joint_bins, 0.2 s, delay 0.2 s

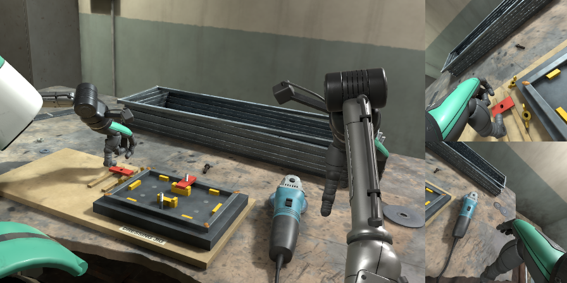R joints 108 66 -51 96 76 -91 23, 609 -346 203, 0 1 -100, 100 5 0, 96, tips 15 -12 123, 21 106 124, 4 106 125, -13 107 122, -28 104 102. L joints 126 55 -99 98 66 -70 60, 672 248 52, 0 -1 -100, -98 -21 0, 27, tips 16 -17 107, 17 -76 107, 6 -43 75, -10 -40 66, -21 -39 59. Torso joints 73. Base. Camera 6 -509 500, 77 53 -35, 59 -80 7

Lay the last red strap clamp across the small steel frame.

128 128 128 128 128 128 128 255 128 128 128 128 128 128 128 128 128 128 128 128 128 128 128 123 128 127 129 124 131 131 62 128 128 128 128 128 129 128 128 128 128 128 128 128 128 128 128 128 128 128
